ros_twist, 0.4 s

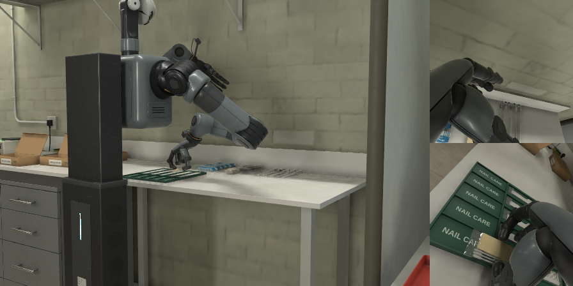R 327 24 41, -3 -1 -100, 7 100 -1, 18, tips 17 23 108, 26 69 109, 6 45 63, -13 42 57. L 591 22 418, 7 -86 -50, -90 -28 35, 96, tips 17 13 122, 29 -106 123, 6 -107 125, -18 -107 121. Base. Camera -1078 -1301 308, 77 63 -8, 63 -78 0

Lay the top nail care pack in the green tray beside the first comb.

right_twist: {linear: {x: -0.110, y: 0.021, z: -0.032}, angular: {x: 0.00, y: 0.00, z: 0.00}}
right_gripper: {position: 0.002}
right_thumb: {thumb_x: 0.000, thumb_y: 0.000, thumb_z: 0.000}
right_index: {index_x: 0.000, index_y: 0.000, index_z: 0.000}
right_middle: {middle_x: 0.000, middle_y: 0.000, middle_z: 0.000}
right_ring: {ring_x: 0.000, ring_y: 0.000, ring_z: 0.000}
left_twist: {linear: {x: 0.000, y: 0.000, z: 0.000}, angular: {x: 0.00, y: 0.00, z: 0.00}}
left_gripper: {position: 0.096}
left_thumb: {thumb_x: 0.000, thumb_y: 0.000, thumb_z: 0.000}
left_index: {index_x: 0.000, index_y: 0.000, index_z: 0.000}
left_middle: {middle_x: 0.000, middle_y: 0.000, middle_z: 0.000}
left_ring: {ring_x: 0.000, ring_y: 0.000, ring_z: 0.000}
cmd_vel: {linear: {x: 0.000, y: 0.000}, angular: {z: 0.000}}
